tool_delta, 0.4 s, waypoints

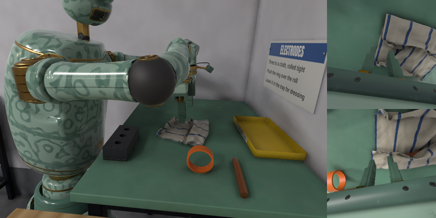R 69 240 674, 9 100 -1, 18 0 98, 26. L 119 239 864, 11 99 -2, -17 0 -99, 26. Base. Camera 1184, 1 30 95, 100 -3 0

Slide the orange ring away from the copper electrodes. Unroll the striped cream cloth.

R499491549497531499500 L497524547500483500518 B500500500
